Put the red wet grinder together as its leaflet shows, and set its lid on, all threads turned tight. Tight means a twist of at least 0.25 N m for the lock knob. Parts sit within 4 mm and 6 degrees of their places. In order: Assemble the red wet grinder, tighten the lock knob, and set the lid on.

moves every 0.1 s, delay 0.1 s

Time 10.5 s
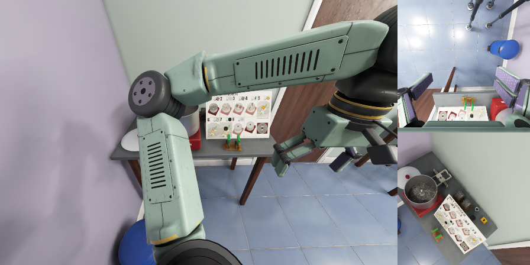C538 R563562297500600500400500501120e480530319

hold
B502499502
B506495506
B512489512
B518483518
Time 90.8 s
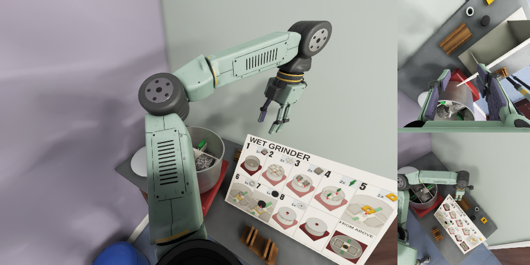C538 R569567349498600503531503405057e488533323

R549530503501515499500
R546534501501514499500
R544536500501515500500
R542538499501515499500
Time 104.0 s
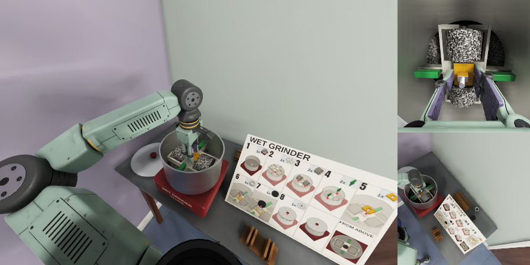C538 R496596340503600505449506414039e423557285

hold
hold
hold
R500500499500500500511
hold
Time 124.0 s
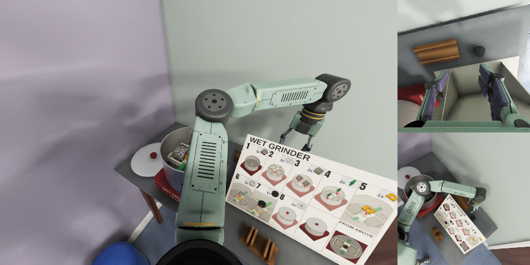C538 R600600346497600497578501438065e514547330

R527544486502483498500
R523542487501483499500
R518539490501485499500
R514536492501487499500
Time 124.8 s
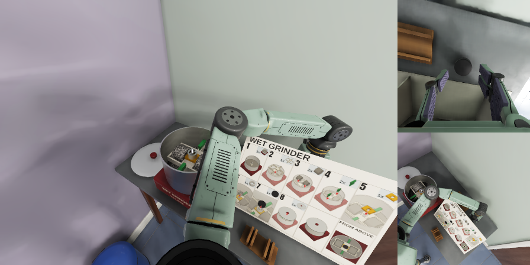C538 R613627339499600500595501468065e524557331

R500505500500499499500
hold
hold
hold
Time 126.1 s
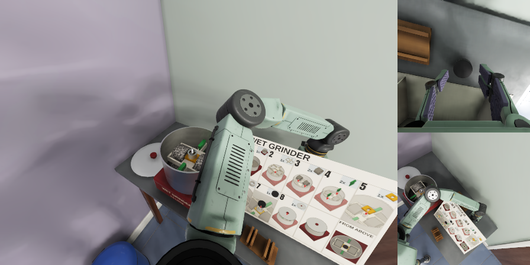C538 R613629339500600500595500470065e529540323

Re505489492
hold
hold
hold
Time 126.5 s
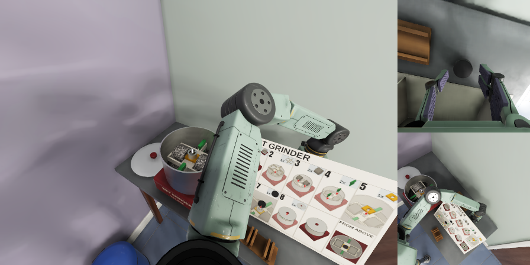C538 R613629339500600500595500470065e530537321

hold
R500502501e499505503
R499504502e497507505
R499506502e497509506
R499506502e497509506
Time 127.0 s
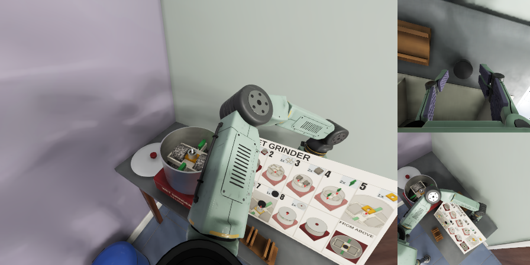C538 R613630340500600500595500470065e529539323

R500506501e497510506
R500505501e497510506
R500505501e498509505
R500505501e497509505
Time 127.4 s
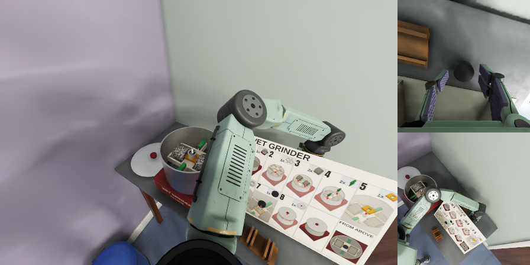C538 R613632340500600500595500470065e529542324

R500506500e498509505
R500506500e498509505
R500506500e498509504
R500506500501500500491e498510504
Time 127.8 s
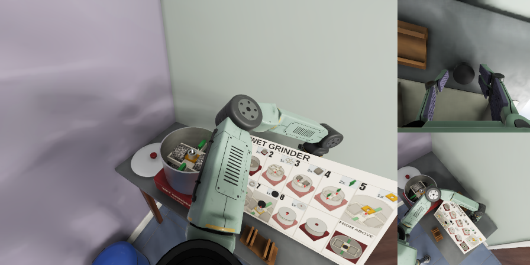C538 R613635340500600500595500470065e528546326

R500506499e498509504
R500505500e498509504
hold
R500501500
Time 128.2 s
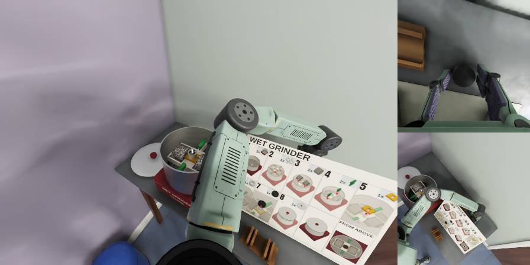C538 R613637340500600501595500470056e527549328

R500500500500500500460
R500500500500500500460
R500500500500500500460
R500500500500500500460
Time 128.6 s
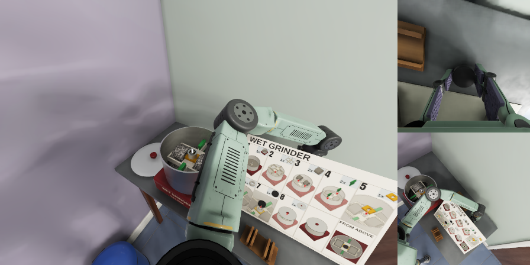C538 R613637340500600501595500470044e527550328

R500500500500500500490
R500500500500500500490
R500500500500500500490
hold
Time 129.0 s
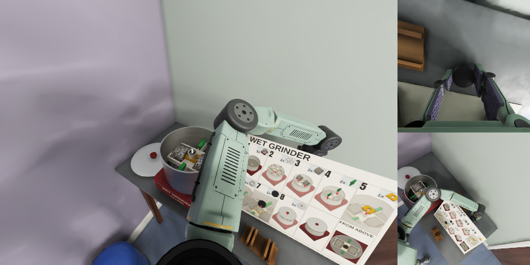C538 R613637340500600501595500470044e527550328

hold
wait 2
R500491499e496502502
R499480500e493501503
R496468502500495500500e489496502
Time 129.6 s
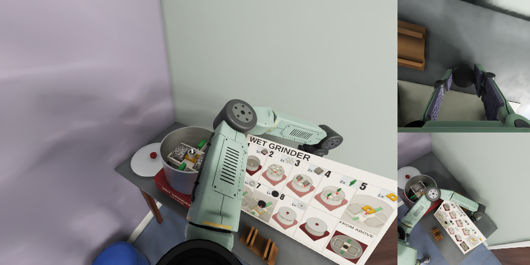C538 R613635340500600501595500470044e526550328

R491460505500490500500e485495502
R483456508499486500500e478498504
R476455511499484500500e474499505
R471455513500482501500e472498504
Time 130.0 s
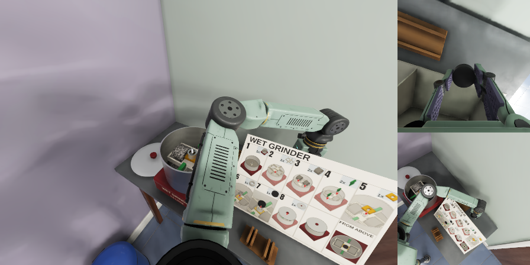C538 R608618342500600500599500484044e520549330

R469455514500482501500e471498503
R467457514500482501500e472493500
R465458514500482500500
R464460513500482501500
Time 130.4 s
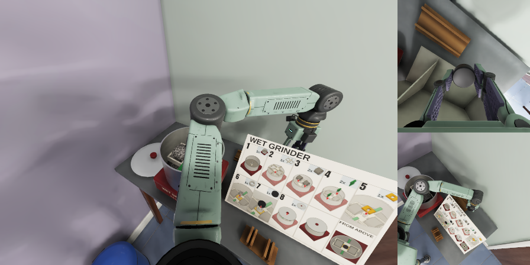C538 R593598348500600501599500513044e505545330

R463460512500482501500e473486494
R461460512499482501500e473493496
R460463511499482500500e472492494
R459465510500482500500
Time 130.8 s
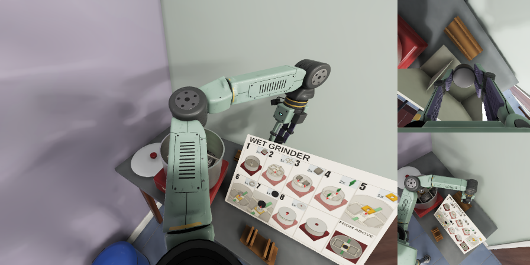C538 R577582353500600500593500537044e493541328

R457466508500482501500
R455469506500482501500
R453473503500482501500
R449477499500482500500
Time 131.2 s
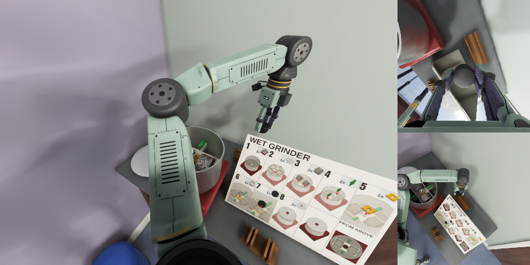C538 R562571356500600501582500557044e483535323

R447481495499482500500e460493480
R447488491499483501500e459506486
R446493489499482501500e457510484
R447500486500483501500e456507478
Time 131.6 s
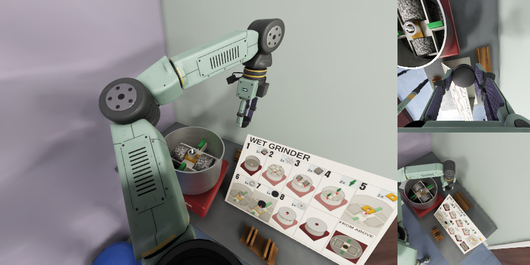C538 R537564353500600501562500578044e462534314

R447504484499482501500e456505471
R448509482499482500500e456506468
R448512483499482500500e458508466
R451515484499483500500e463509467
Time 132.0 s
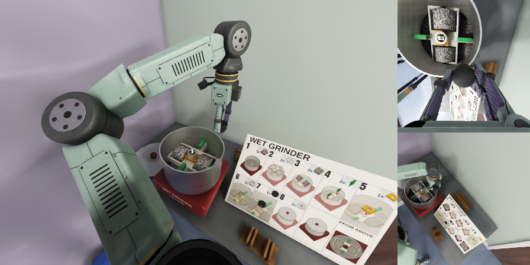C538 R519566347500600500544500590044e448535304

R455516486499484501500e466511467
R461518489500486501500e473507468
R467519492500488500500e479503470
R478519495499490500500
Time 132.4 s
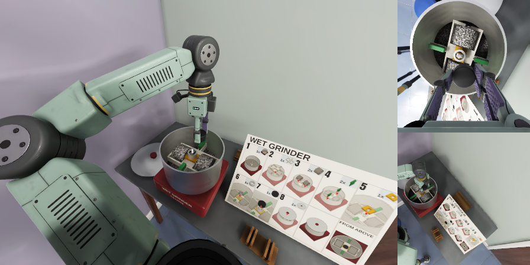C538 R499574341499600500521500598044e432539287

R486518497499492500500
R493515498500495500500
R497510499
R500505500
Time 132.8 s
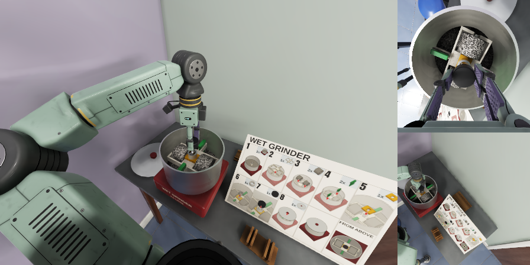C538 R495580340500600500513500599044e429541284

hold
hold
R500500500
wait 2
R499500500
R498501500
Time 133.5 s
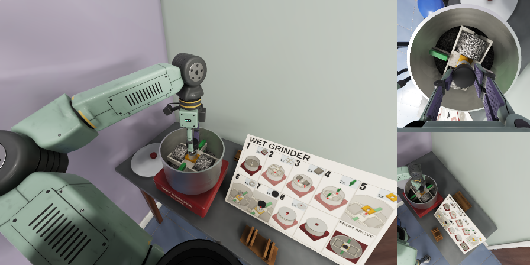C538 R495581340500600500514500599044e429542284

R498503500
R499504500
R500505500
R500505500
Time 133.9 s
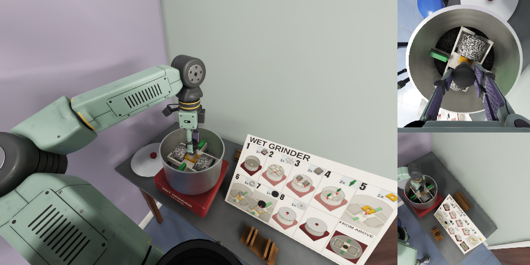C538 R495582340500600500514500599044e428542284

R500505500
R500505500
R500505500
R500505500
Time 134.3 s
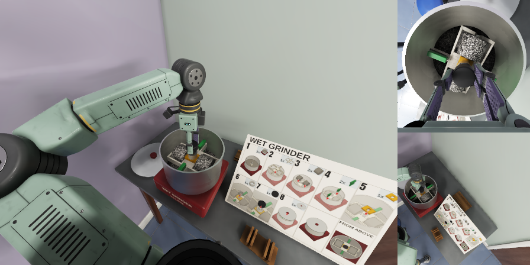C538 R495584340500600500514500599044e428543284

R499505500
R499505500
R500505500
R500505500
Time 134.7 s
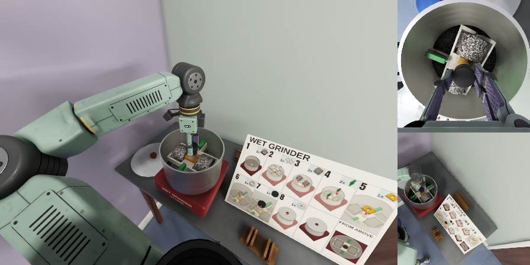C538 R495586340500600500514500599044e427544284

R499504500
R499499500
hold
hold
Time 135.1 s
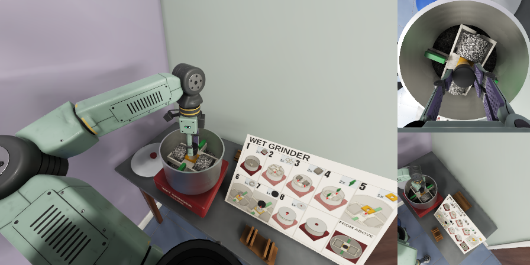C538 R495586340500600500514500599044e427544283

hold
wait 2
R499499500500525500500
R499499501500550500500
R499499501500562500500e498514508
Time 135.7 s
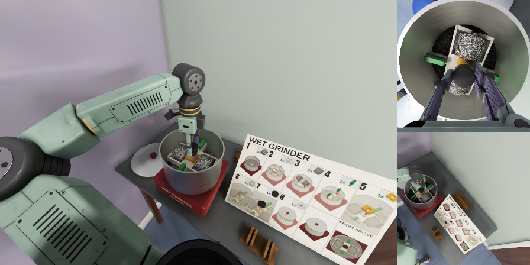C538 R495586340500600500544500590044e427548286

R499499501500564500500e499504502
R499499501501564500500e500502501
R499499501500564500500e500501501
R499499500500565500500e500497498
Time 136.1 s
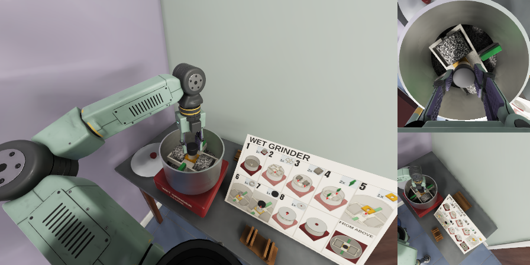C538 R495586341500600500598500522044e427550287

R499499500500565500500e500497498
R499499500500564500500e500500500
R499499500500565500500e500501500
R499499500500563500500e500503502
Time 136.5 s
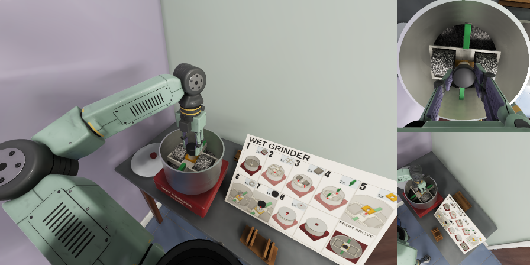C538 R496586341500600500577500437044e427549287

R499499500500564500500e500500500
R499499500500565500500e500497498
R499499500500564500500e500498498
R498499500500564500500e499501499
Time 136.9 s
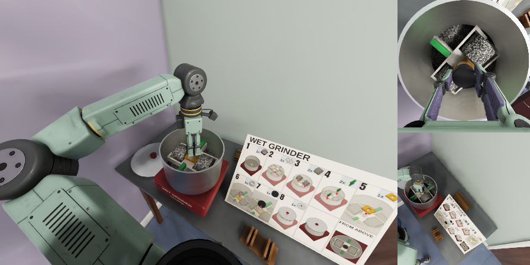C538 R496586341500600500511500401044e427549287

R498499500500565500500e499502500
R498499500500564500500e499502500
R498499500500564500500e500499499
R498499500500565500500e500496497
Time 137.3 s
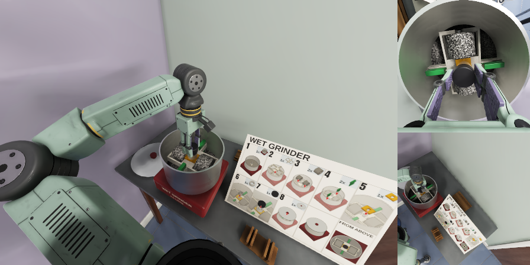C538 R496586340500600500428500430044e427550287

R498499500500564500500e500498499
R498499500500565500500e500501500
R498499500500561500512
R498499500500540500500e500510506
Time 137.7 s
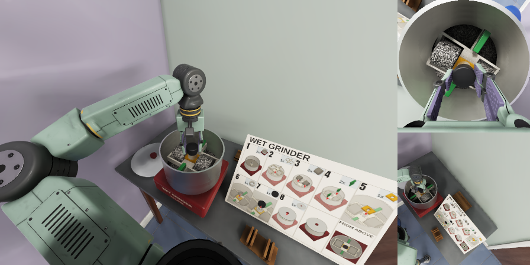C538 R495586340500600500402500521044e426551287

hold
hold
hold
R500500501500500500500
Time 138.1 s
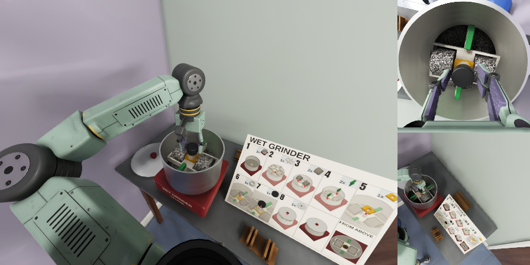C538 R495586340500600500406500535056e426552288

R500500501500496500500
R500500501500475500500
R501500501500452500500
R500500500500440500500
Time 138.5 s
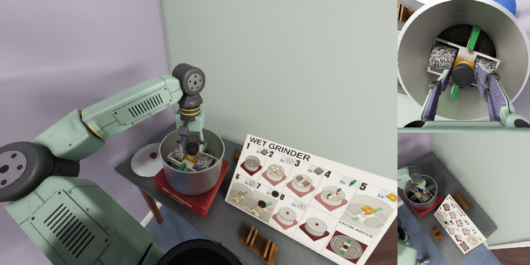C538 R495586340500600500400500502056e427548286

R500500500500437500500
R500500500500437500500e504482490
R500499500500435500500e501495497
R500500500500437500500e499501500
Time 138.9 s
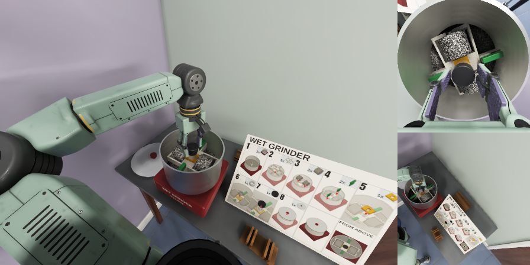C538 R495586340500600500427500432056e428541282

R500500500500436500500e500498499
R500500500500437500500e500499499
R500500500500437500500e500501500
R500500500500436500500e500499499
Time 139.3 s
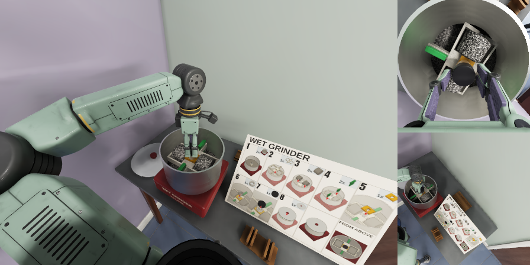C538 R495586340500600500507500400056e428541282

R500500500500436500500e500498499
R500500500500435500500e500500500
R500500500500437500500e499505502
R500500500500436500500e500501501
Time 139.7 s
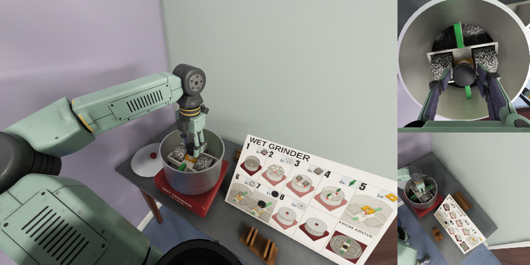C538 R495586340500600500589500454056e428541282

R500500500500437500500e500500500
R500500500500435500500e500500500
R500500500500437500500e500500500
R500500500500437500500e501497499
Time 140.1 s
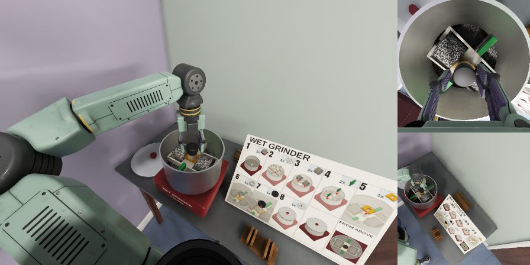C538 R495586340500600500591500540056e428541282

R500500500500436500500e500500500
R500500500500436500500e500501500
R500500500500440500460e501499500
R500500500500462500460
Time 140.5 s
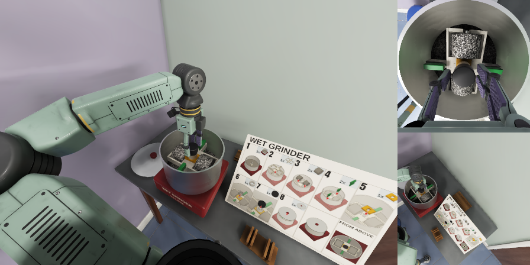C538 R495586340500600500527500596056e428540281

R500500500500484500460
R500500500500497500460
R500500500500500500460
R500500500500501500490
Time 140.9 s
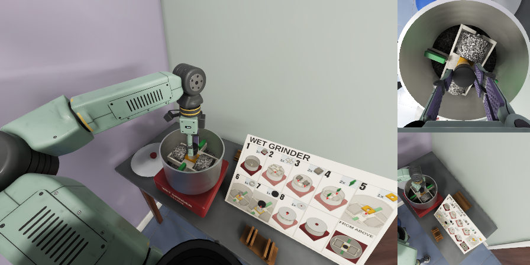C538 R495586340500600500513500599045e429539281

R500500500500501500490
R500500500500500500490
R500500500500500500500
hold
hold
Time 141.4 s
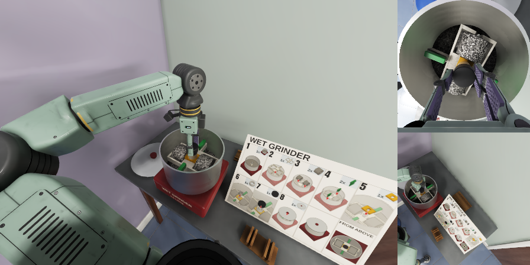C538 R495586340500600500513500599044e429539281

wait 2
R500500500500525500500
R500500500500550500500e494528516
R500500500500562500500
R500500500500563500500e497518510
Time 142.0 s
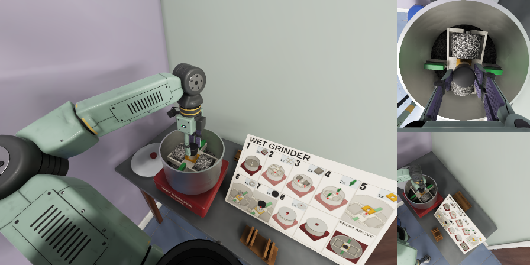C538 R495586340500600500554500584044e427544284

R500500500500564500500e499506503
R500500499500563500500e499503501
R500500499500563500500e500502501
R499500499500563500500e500501500
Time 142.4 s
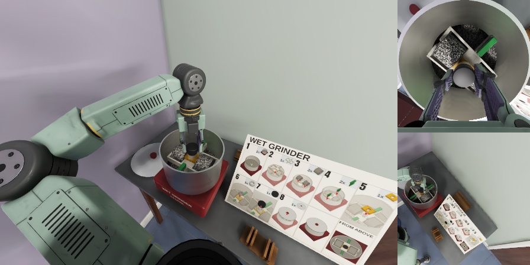C538 R495587341500600500600500500044e427550287

R499500499500564500500e500501500
R499500499500564500500e500498498
R498500499500564500500e500498498
R498500499500563500500e500501500
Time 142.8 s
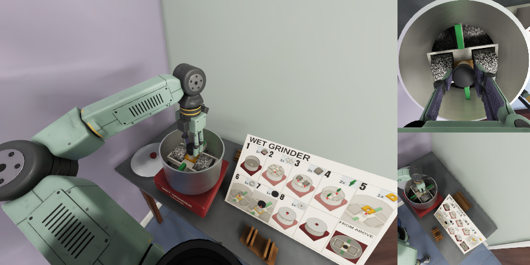C538 R496586341500600500571500429044e427549287

R498500499500564501500e499501500
R498500499500563501500e500500500
R497500500500563501500e500499499
R497500500500563501500e500497498
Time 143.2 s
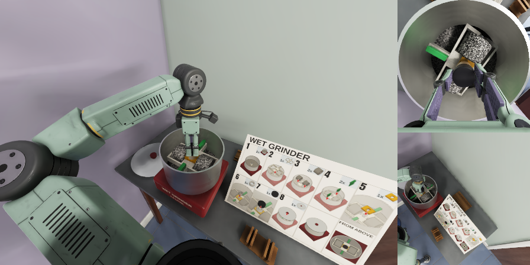C538 R496587340500600500478500402044e427550287

R497500500500563501500e500497498
R497500501500563501500e500500500
R497500501500564500500e500500499
R497500501501564500500e500501500
